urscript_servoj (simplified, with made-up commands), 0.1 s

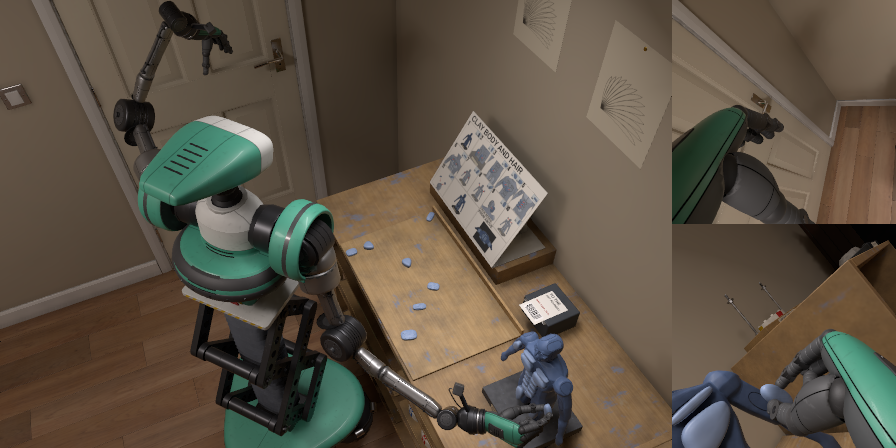R joints -10 15 99 68 137 -28 -51, -18 -843 219, 75 -66 1, -63 -71 33, 5, tips 15 32 125, 16 59 125, 6 45 62, -10 42 56, -22 41 51. L joints 107 57 -46 96 79 -115 32, 431 306 629, 0 0 -100, -100 0 0, 96, tips 15 12 123, 21 -106 124, 4 -106 125, -13 -107 122, -28 -104 102. Torso joints 330. Base. Camera -758 -822 1633, 56 37 -74, 47 -88 -9
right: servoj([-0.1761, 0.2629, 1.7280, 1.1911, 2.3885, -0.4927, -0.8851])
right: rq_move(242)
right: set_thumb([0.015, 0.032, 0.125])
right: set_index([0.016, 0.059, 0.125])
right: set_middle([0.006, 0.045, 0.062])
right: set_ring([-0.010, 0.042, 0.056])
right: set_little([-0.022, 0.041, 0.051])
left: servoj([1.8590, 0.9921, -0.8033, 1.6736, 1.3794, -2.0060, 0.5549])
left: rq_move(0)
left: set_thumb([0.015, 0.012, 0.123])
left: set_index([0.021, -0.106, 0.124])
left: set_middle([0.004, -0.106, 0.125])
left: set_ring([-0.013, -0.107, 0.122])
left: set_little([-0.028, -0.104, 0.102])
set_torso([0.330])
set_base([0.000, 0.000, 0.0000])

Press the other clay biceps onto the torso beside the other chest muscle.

right: servoj([-0.1747, 0.2645, 1.7277, 1.1891, 2.3879, -0.4928, -0.8863])
right: rq_move(255)
right: set_thumb([0.016, 0.043, 0.121])
right: set_index([0.017, 0.049, 0.122])
right: set_ring([-0.010, 0.043, 0.056])
right: set_little([-0.022, 0.042, 0.051])
set_base([0.000, 0.000, 0.0003])
